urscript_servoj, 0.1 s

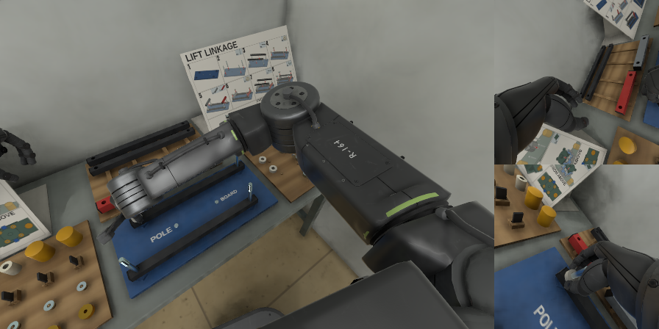R joints 87 4 -106 99 47 -61 76, 451 149 54, 0 1 -100, 82 57 0, 20, tips 13 21 105, 20 53 105, 5 54 105, -9 36 47, -18 35 43. L joints 129 70 -123 112 88 -54 25, 516 290 223, 0 0 -100, -95 32 0, 27, tips 12 -19 105, 20 -59 105, 6 -59 106, -8 -34 55, -17 -32 50. Torso joints 654. Base. Head -20 50. Camera 126 -25 540, 60 -22 -77, -34 -94 0
servoj([1.5172, 0.0628, -1.8432, 1.7216, 0.8160, -1.0592, 1.3335]) # right
rq_move(192) # right
set_thumb([0.013, 0.021, 0.105]) # right
set_index([0.020, 0.053, 0.105]) # right
set_middle([0.005, 0.054, 0.105]) # right
set_ring([-0.009, 0.036, 0.047]) # right
set_little([-0.018, 0.035, 0.043]) # right
servoj([2.2479, 1.2253, -2.1529, 1.9634, 1.5399, -0.9419, 0.4282]) # left
rq_move(170) # left
set_thumb([0.012, -0.019, 0.105]) # left
set_index([0.020, -0.059, 0.105]) # left
set_middle([0.006, -0.059, 0.106]) # left
set_ring([-0.008, -0.034, 0.055]) # left
set_little([-0.017, -0.032, 0.050]) # left
set_torso([0.654])
set_base([0.000, 0.000, 0.0000])
set_head([-0.3521, 0.8692])

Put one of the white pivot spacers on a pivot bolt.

servoj([1.5867, 0.0849, -1.7829, 1.7673, 0.9068, -1.1003, 1.2920]) # right
rq_move(177) # right
set_thumb([0.013, 0.018, 0.105]) # right
set_index([0.020, 0.055, 0.105]) # right
set_middle([0.005, 0.057, 0.105]) # right
servoj([2.2484, 1.2259, -2.1529, 1.9647, 1.5393, -0.9423, 0.4290]) # left
set_middle([0.006, -0.058, 0.106]) # left
